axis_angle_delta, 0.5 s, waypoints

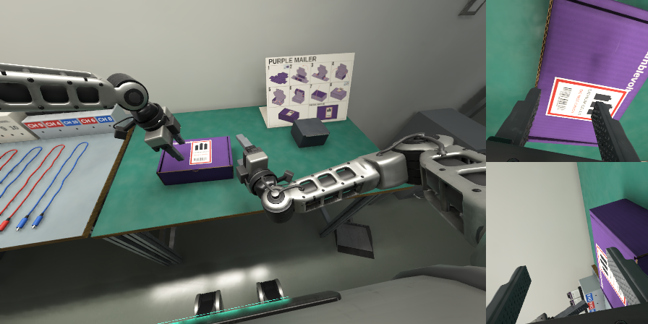R 456 -59 162, 96 23 -17, -18 1 -98, 80. L 506 127 149, 13 -22 -97, 99 0 14, 54. Base. Head -9 50. Camera 116 -12 518, 64 -10 -77, -15 -99 0

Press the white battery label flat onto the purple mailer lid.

right position: 0.0 0.0 0.0
left position: -1.0 8.8 5.1; rotation: -0.27 0.94 -0.21 8.3; gripper: 8.0
base: 0.0 0.0 0.0
